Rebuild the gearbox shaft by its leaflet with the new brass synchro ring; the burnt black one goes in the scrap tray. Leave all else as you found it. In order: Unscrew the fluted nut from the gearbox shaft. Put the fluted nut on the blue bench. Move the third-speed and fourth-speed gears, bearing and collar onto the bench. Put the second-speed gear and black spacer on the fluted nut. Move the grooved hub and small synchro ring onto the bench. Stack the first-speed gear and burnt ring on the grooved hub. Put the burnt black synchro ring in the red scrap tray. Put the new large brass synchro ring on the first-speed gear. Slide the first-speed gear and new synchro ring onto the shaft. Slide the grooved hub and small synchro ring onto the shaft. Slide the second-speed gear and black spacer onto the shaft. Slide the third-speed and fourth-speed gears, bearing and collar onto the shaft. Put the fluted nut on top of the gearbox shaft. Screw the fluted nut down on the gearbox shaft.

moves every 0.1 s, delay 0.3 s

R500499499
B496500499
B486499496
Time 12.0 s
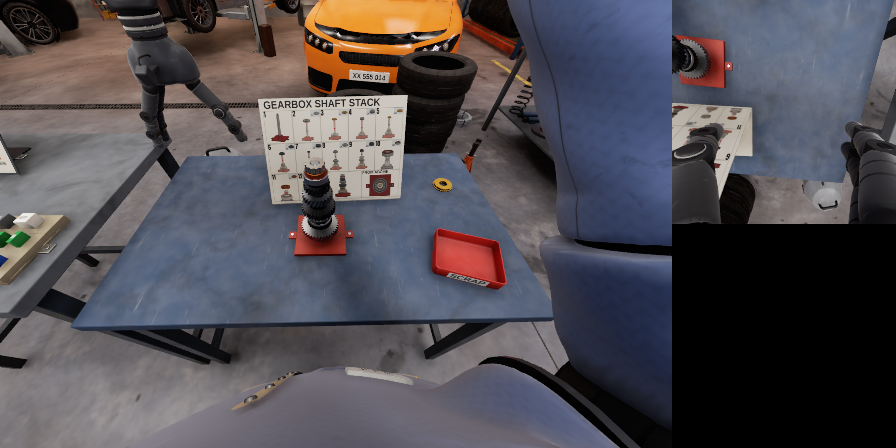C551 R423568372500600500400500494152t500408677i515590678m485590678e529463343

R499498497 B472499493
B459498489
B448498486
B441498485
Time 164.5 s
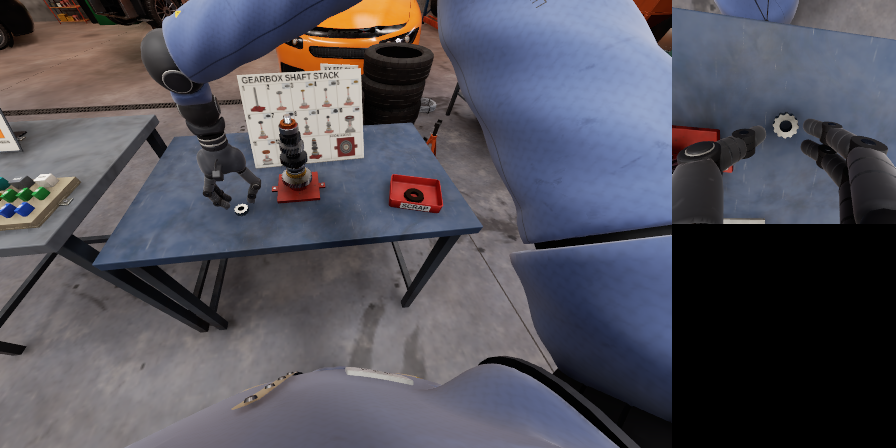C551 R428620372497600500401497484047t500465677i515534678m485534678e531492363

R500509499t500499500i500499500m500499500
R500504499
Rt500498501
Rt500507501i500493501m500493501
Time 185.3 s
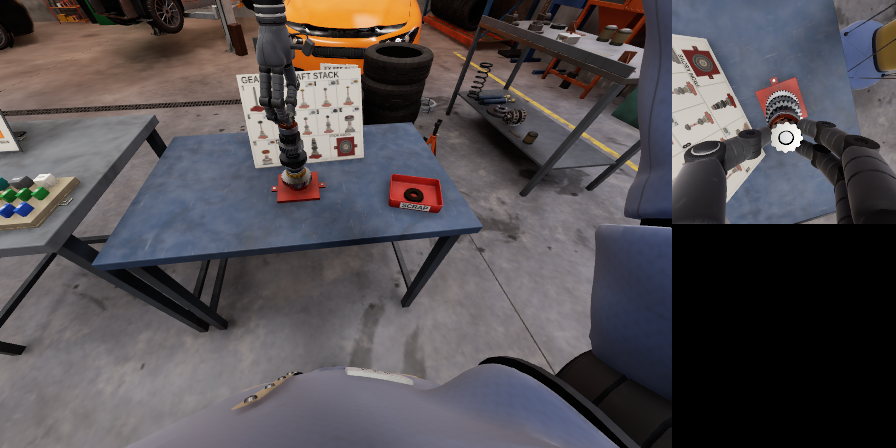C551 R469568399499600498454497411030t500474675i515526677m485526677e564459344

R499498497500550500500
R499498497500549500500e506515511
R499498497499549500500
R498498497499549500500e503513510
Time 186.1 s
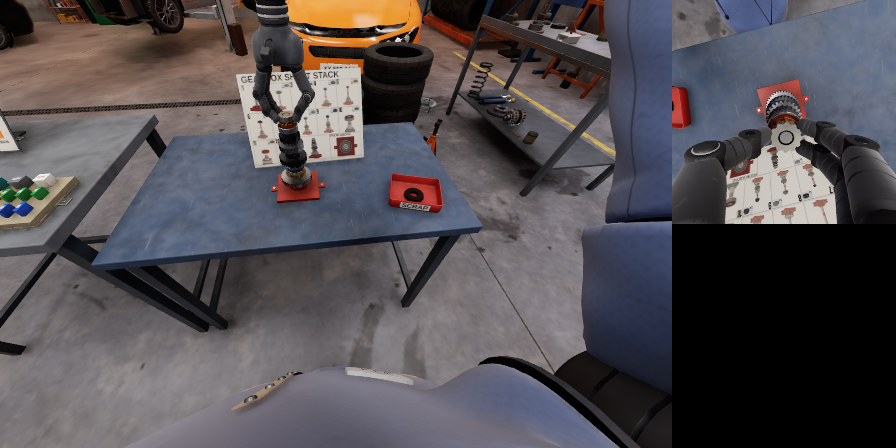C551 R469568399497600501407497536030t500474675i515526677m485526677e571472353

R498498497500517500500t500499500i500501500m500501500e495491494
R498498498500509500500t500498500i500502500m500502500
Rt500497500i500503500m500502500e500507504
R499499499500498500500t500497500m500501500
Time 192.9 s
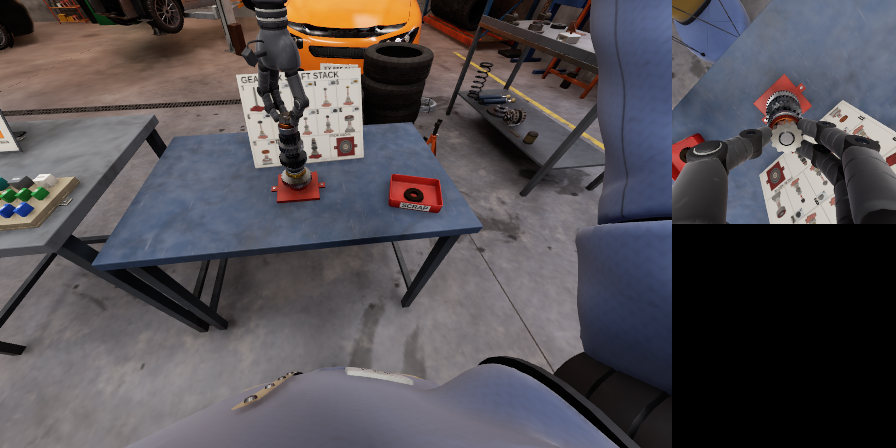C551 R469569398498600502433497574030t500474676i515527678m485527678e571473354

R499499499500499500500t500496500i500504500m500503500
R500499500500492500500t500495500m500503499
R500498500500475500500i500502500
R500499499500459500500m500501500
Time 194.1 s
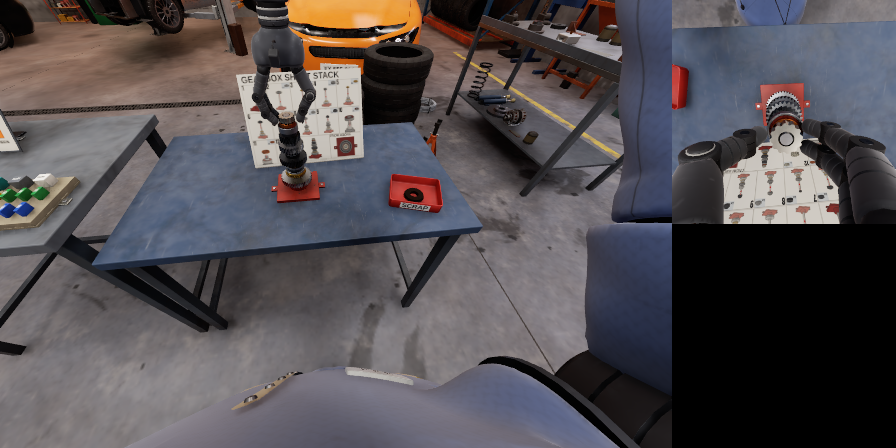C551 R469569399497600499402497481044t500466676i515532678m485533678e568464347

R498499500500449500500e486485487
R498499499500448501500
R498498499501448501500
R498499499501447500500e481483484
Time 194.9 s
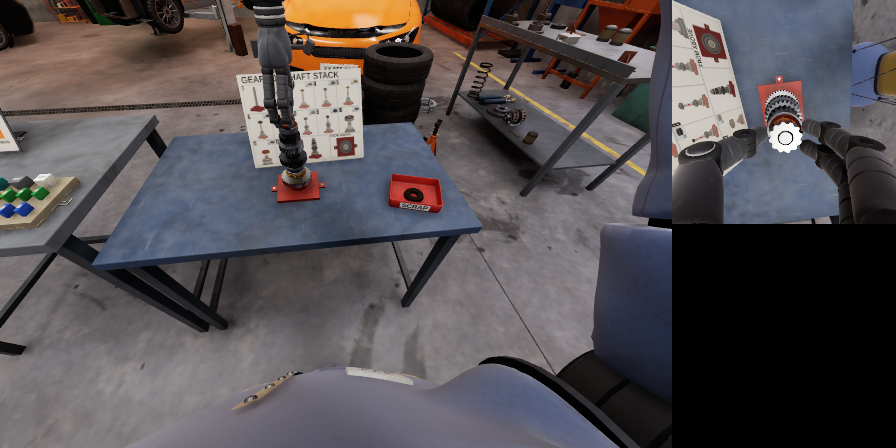C551 R468569400501600497513497401044t500466676i515532678m485533678e555450335

R498499498500447500500
R498499498500447501500
R499499498500447501500e484487480
R500499497501447501500
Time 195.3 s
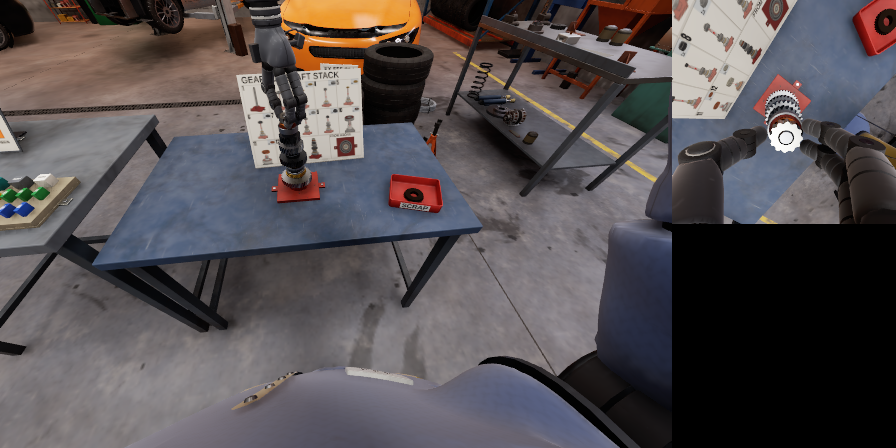C551 R468569399503600498579496438044t500466676i515532678m485533678e547443327

R499498497501448500500
R499498497500448500500
R500499497500448500500t500508500i500492500m500491500
R501499498500449501500t500502500i500498500m500498500
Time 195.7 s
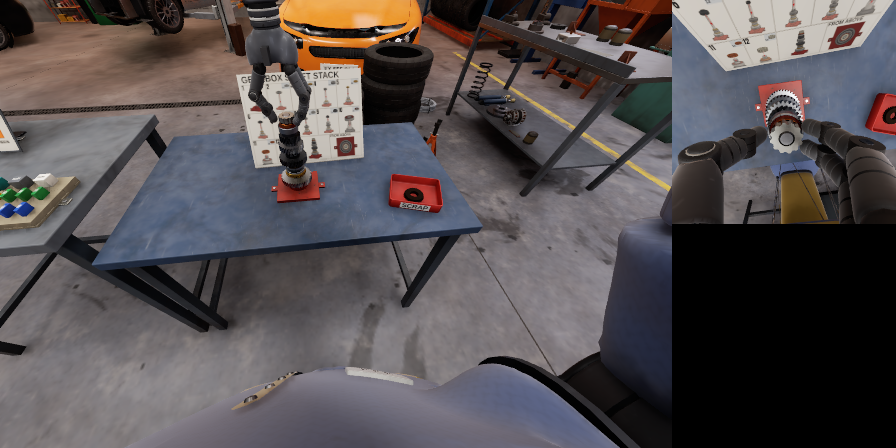C551 R468569399503600501599497511044t500466676i515532678m485533678e540437318

R500498498500459501500t500501500i500498500m500498500
R499498499500478500500t500504500i500501500
Rt500504500m500499500
R499500499t500504500
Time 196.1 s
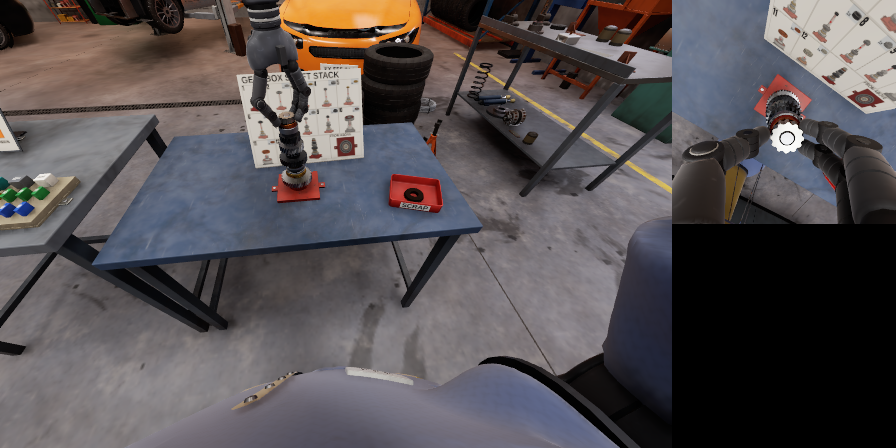C551 R468569399502600503566497575037t500470676i515529678m485529678e535434311

Rt500504499i500495499m500494499
R499499499500510500500t500514495i500488497m500487496
R499499499500529500500t500522491i500481494m500480493
R498499500500545500500t500522491
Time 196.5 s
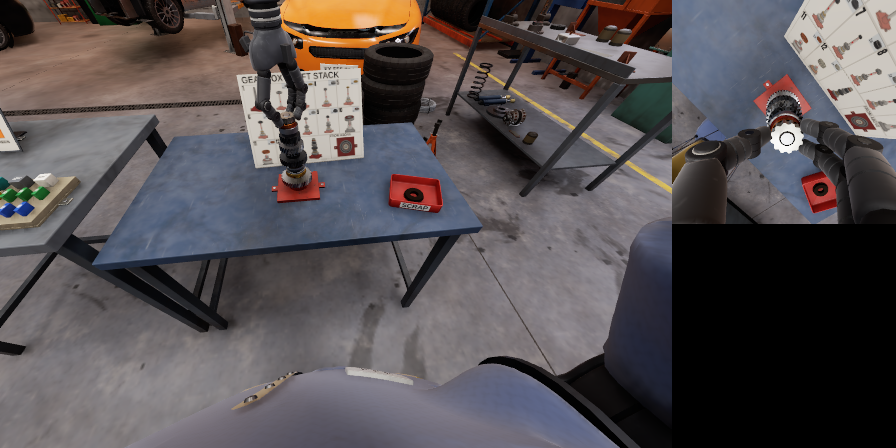C551 R468569398502600503556497583035t500473677i515530678m485530678e534434310

R498499500500552500500t500517494i500487496m500486496
R498498500500553500500t500519493i500485496m500485496
R499498500500552500500t500521492i500483495m500483495e512513521
R499499500500552499500t500523491i500482494m500482494
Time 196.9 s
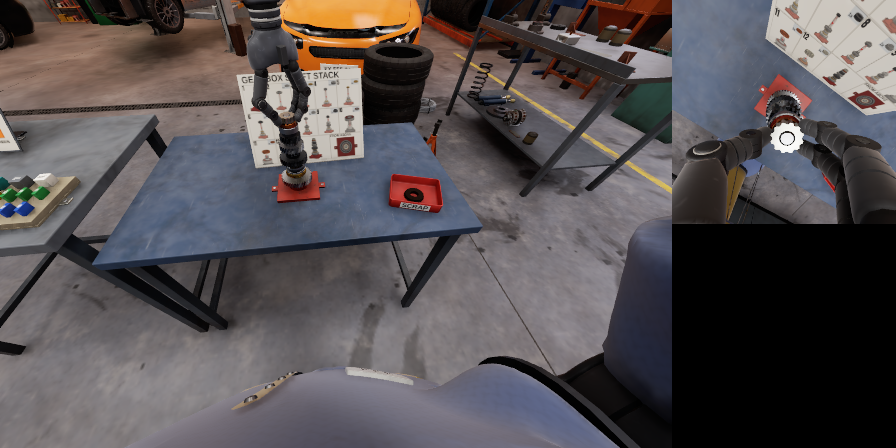C551 R468569399502600501587497549030t500474676i515528678m485527677e540437317

R499498500500553499500
R499498500500553500500
R500498500500552500500e523525532
R500498499500552499500
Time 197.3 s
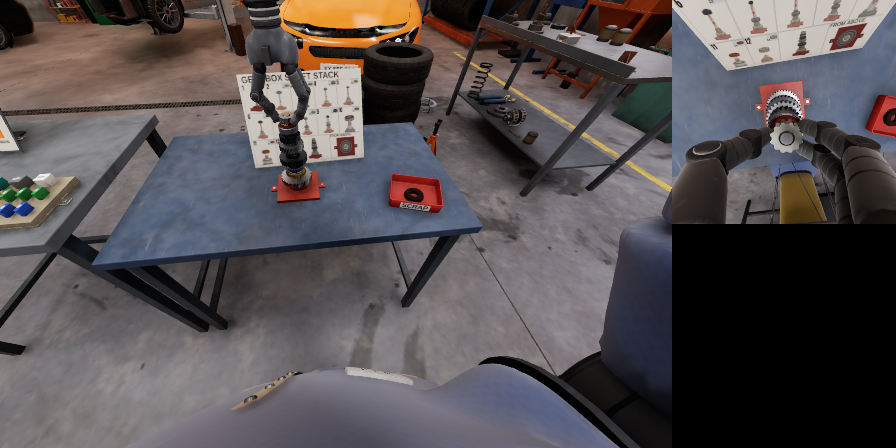C551 R468569399503600499597497475030t500474676i515527678m485526678e547442325

R500498499500552499500
R500498499500552499500
R501498498500552500500
R501498498500552500500e514519518
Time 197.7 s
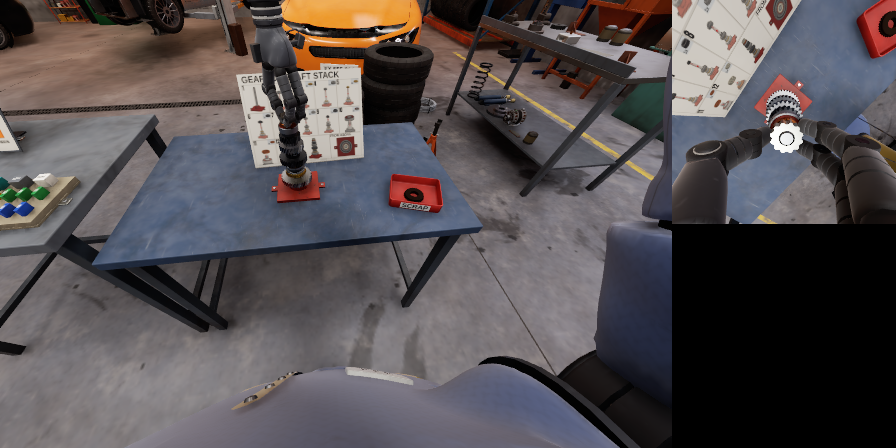C551 R468569399501600498552497415030t500474676i515527678m485526677e556451336

R500498498499552500500
R500498497499550500500e508513512
R500498497500546500500
R500498497500544499500e506511509
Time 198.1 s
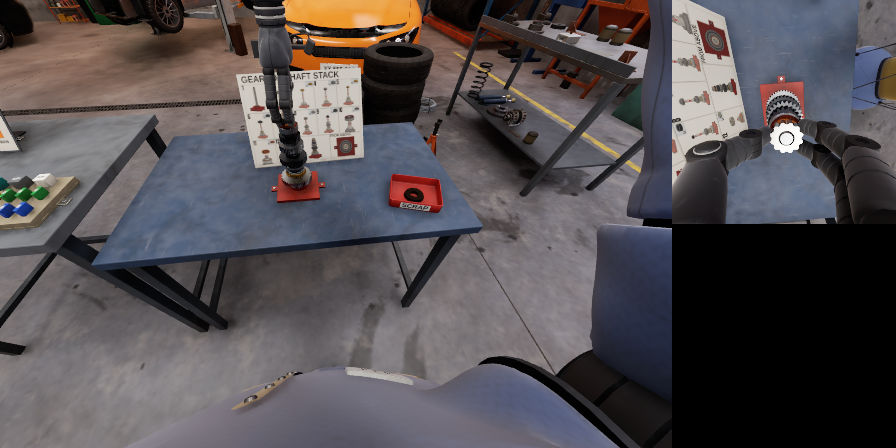C551 R469569400499600498479498402030t500474676i515527677m485526677e563459343

R499498497499545500500
R499498497499547500500e508515512
R499498497500549500500
R498498496500550500500
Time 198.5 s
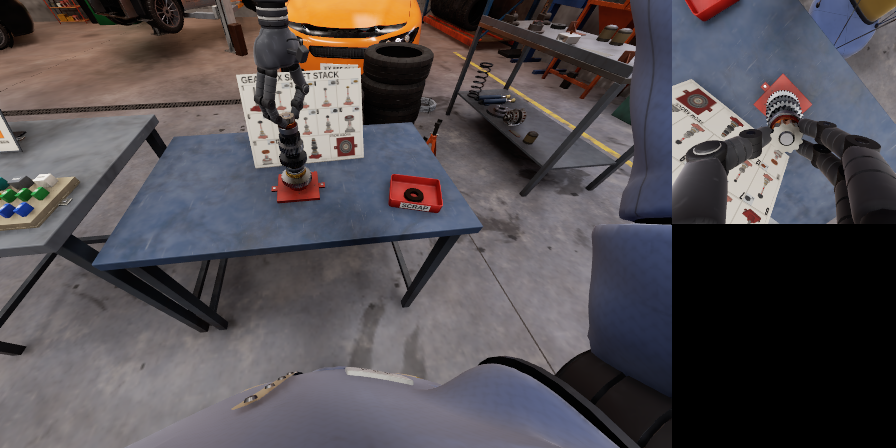C551 R469569399498600499422497437030t500474676i515527677m485526677e567463347

R498498497500550500500e505515510
R498498497500550500500
R498498497500550500500e502513509
R498498499500550500500i500486495m500481494
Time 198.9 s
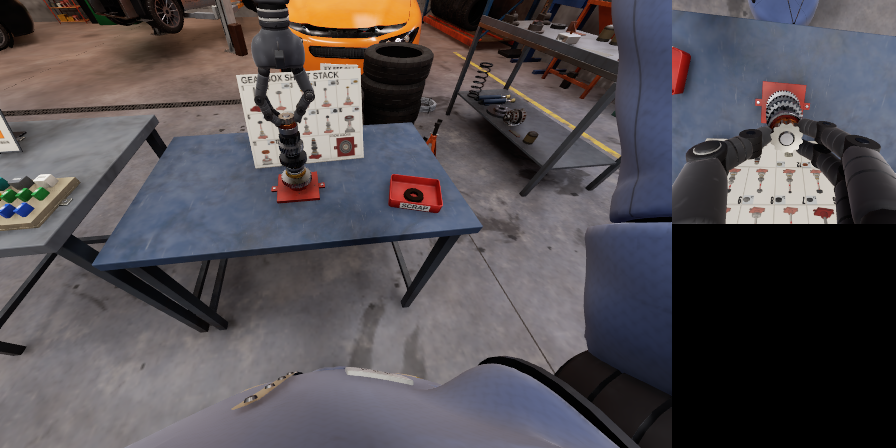C551 R469569399497600501400497504030t500474676i515526677m485527678e571469351

R498498499499539500500
R499498500500521500500
Ri500491497m500477493e501500500
hold
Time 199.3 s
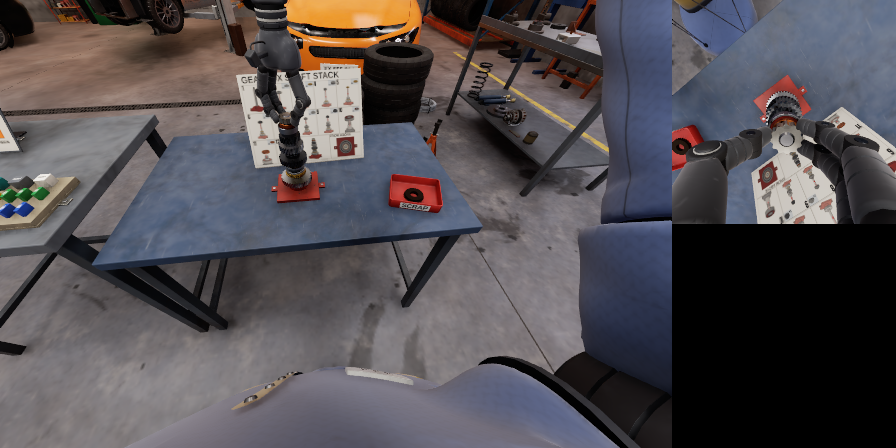C551 R468569398498600502426497567029t500475676i515523677m485529678e571474355

hold
hold
Rt500512496i500496499m500488497
Rt500501500i500499500m500499500
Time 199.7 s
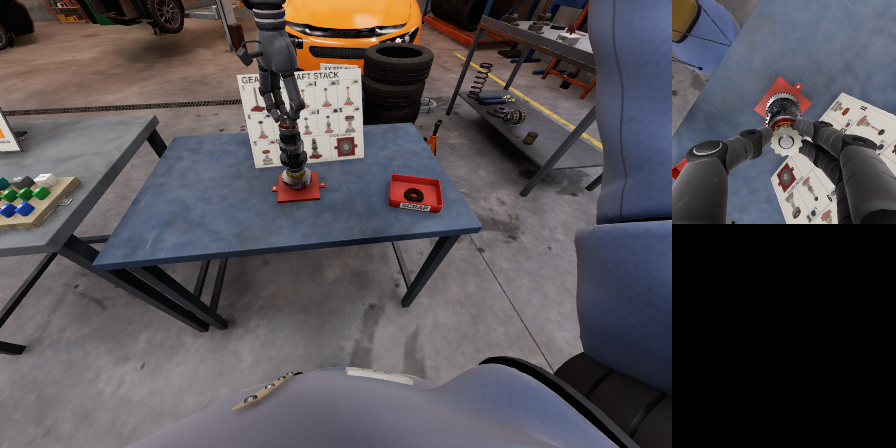C551 R468569398498600502433497574029t500475676i515522677m485530678e571474355

R502499502t500499500i500501500m500501500
Rt500497500i500502500m500502500
Rt500497500i500503500m500504500
Rt500495500i500504500
Rt500495500i500505500m500501500
Ri500505500
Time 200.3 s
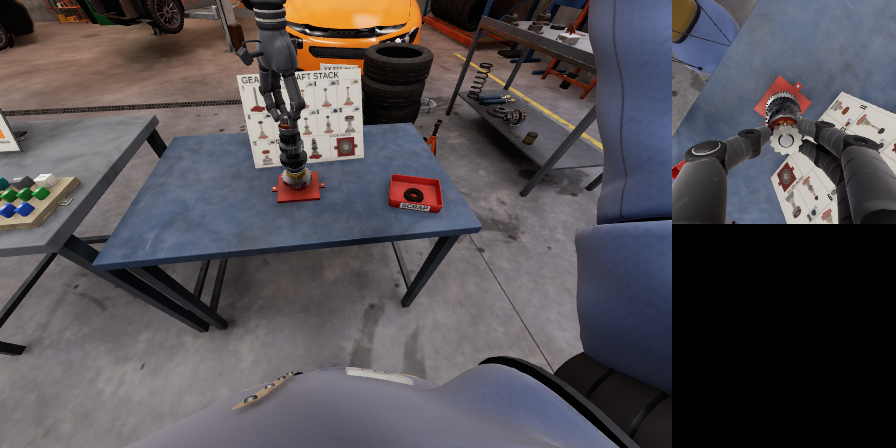C551 R469569398498600502434497575035t500471676i515527678m485532679e571474355

Ri500503500m500499499
Rm500499499
R499495499t500491500i500508500m500508499e499496497
R499488499t500487500i500513500m500513500e496485489
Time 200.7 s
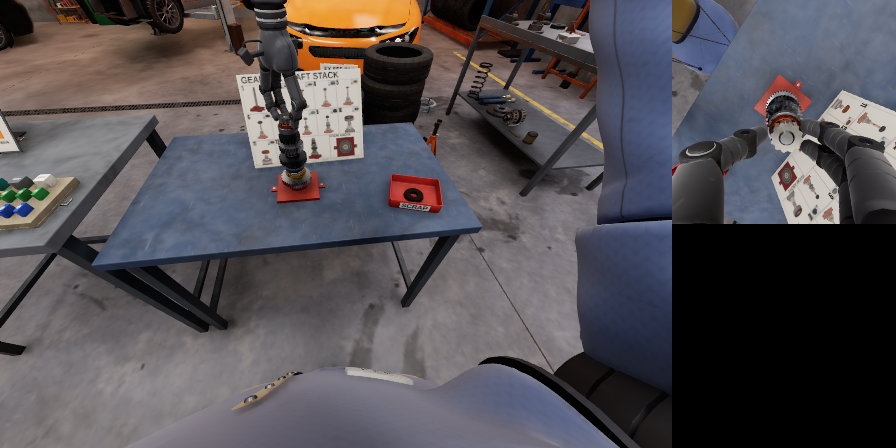C551 R469569398498600502434497575044t500466676i515532678m485534679e571474354

R499479497e494472480
R499470495e492463472
R501465487m500502500e494459467
R503465474e503464467
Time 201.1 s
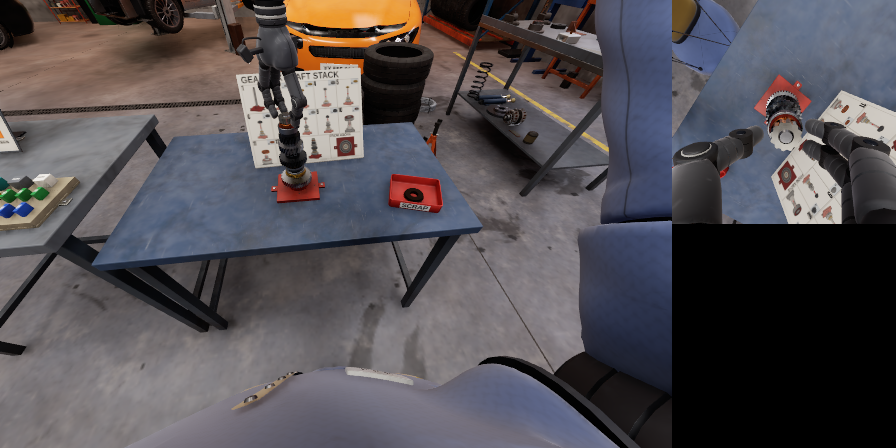C551 R469566398498600502434497575063t500457676i515542678m485542678e570467349

R505469462e509466465
R507473455e515473469
R506476452e518481476
R506478454e519488482
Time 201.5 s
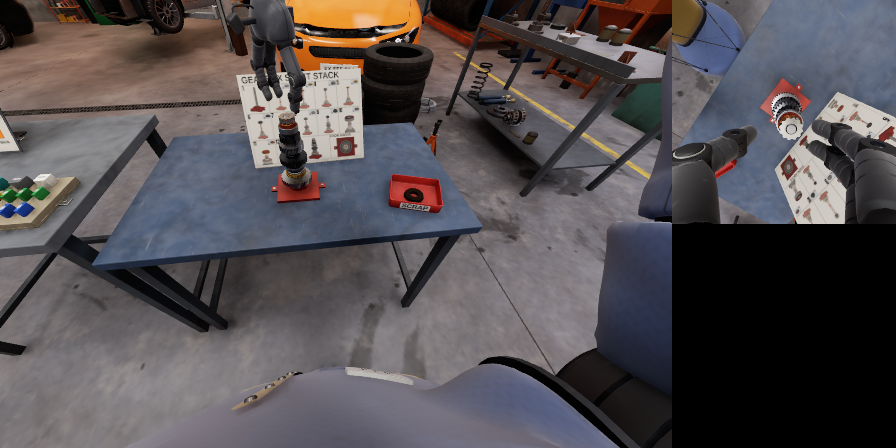C551 R470553391498600503434497575070t500453676i515545678m485545678e571450335

R504482461e515491487
R502487472e511495492
R501493485e505498497
R500497493
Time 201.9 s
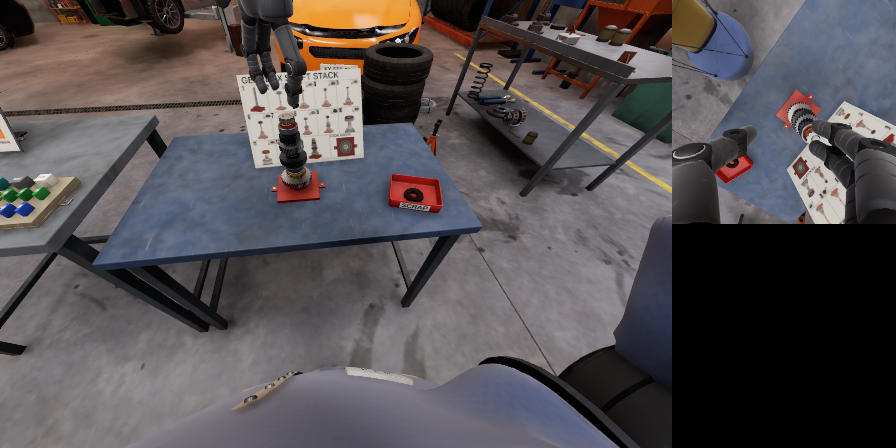C551 R473543373498600503434496575070t500453676i515546678m485545678e578443325

hold
hold
hold
R499499499
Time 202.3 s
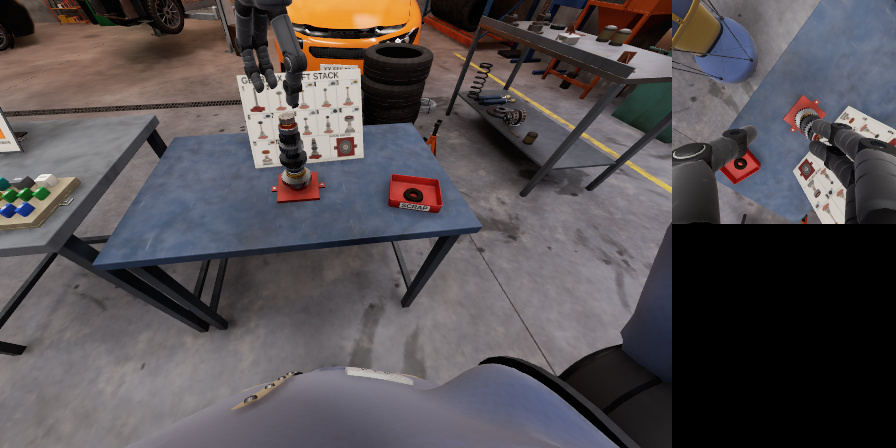C551 R474541367498600503434497575070t500453676i515546678m485545678e579442324

hold
hold
hold
hold
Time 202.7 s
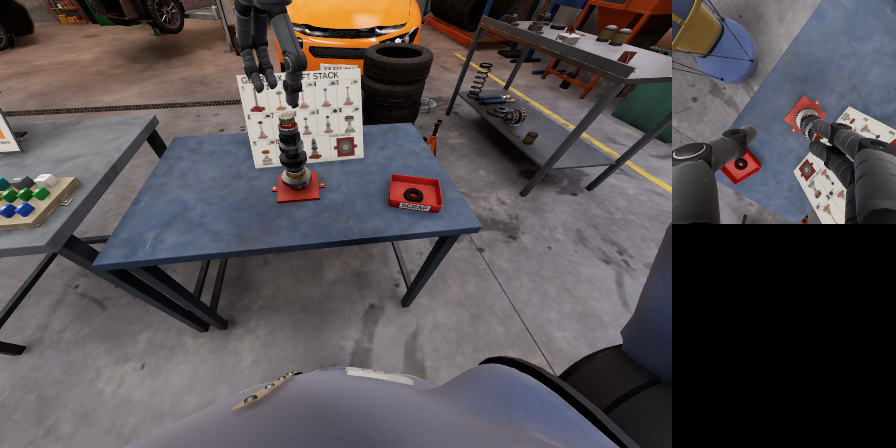C551 R474541367498600502434497575070t500453676i515546678m485545678e579443324

hold
hold
hold
hold
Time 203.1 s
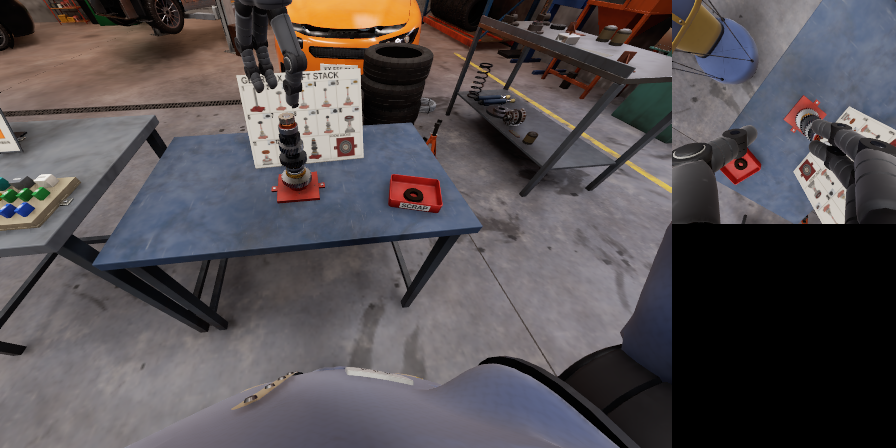C551 R474541367498600502434497575070t500453676i515546678m485545678e579443324

done
